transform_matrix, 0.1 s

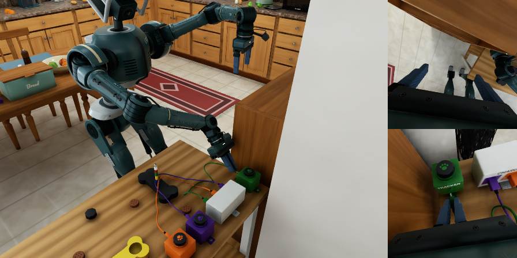R 641 -80 46, 64 -11 -76, -17 -98 0, 10. L 526 207 364, 0 0 -100, 0 -100 0, 110. Base. Camera 951 -886 820, -43 70 -56, 85 52 0
right matrix: 0.749 -0.174 0.639 0.641 -0.131 -0.985 -0.114 -0.080 0.649 0.001 -0.761 0.046; gripper: 0.010
left matrix: 1.000 0.001 0.000 0.526 0.001 -1.000 0.000 0.207 0.000 0.000 -1.000 0.364; gripper: 0.110
base: 0.000 0.000 0.000

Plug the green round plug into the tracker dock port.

right matrix: 0.749 -0.174 0.639 0.646 -0.132 -0.985 -0.114 -0.081 0.649 0.001 -0.761 0.045; gripper: 0.000
